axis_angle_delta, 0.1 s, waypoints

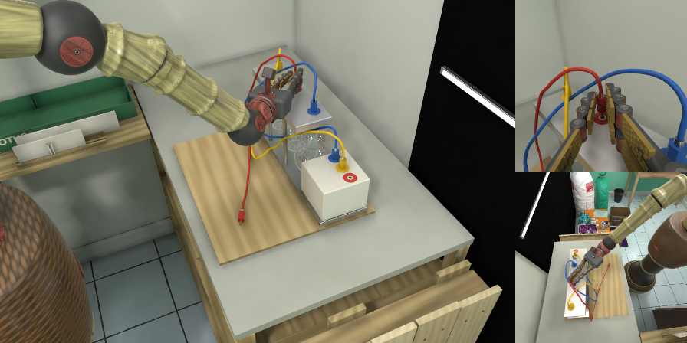R 853 142 1105, 83 54 -14, 55 -84 1, 15. Camera 241 -734 1773, 36 64 -68, 85 -53 -6

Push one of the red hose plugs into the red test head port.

position: -0.3 0.0 -2.7; rotation: -0.33 0.94 -0.12 0.3; gripper: 0.0
